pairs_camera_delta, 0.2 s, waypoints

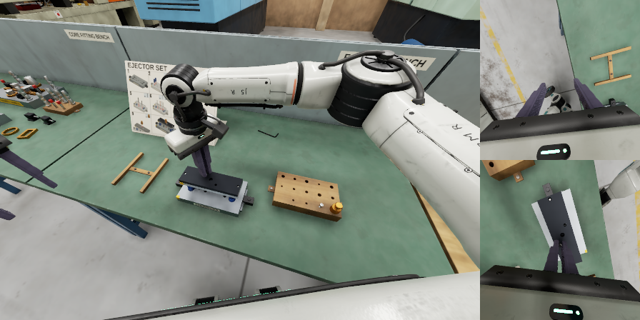R -107 33 493, 0 66 75, -69 54 -47, 8. L -474 84 358, 0 66 75, 39 -69 60, 72. Base. Head -7 49. Camera 495, 0 -66 -75

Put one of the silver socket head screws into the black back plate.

R: position x=+0 y=+2 z=+2 rotation rx=+0.0 ry=+0.1 rz=-0.1 grip=-8 | L: position x=+0 y=+0 z=+0 | base forward=+0 left=+0 turn_left=+0.0
